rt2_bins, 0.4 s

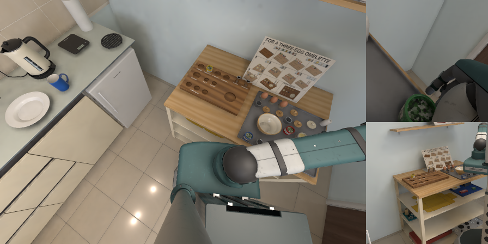R 244 -619 898, 26 -2 -97, -8 -100 0, 45, tips 15 6 124, 15 88 126, 6 44 74. Base. Camera -2 178 1722, 39 4 -92, 10 -100 0

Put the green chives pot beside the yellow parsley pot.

0 128 129 128 128 128 128 152 128 131 128 128 126 128 128 128 128 128 128 128
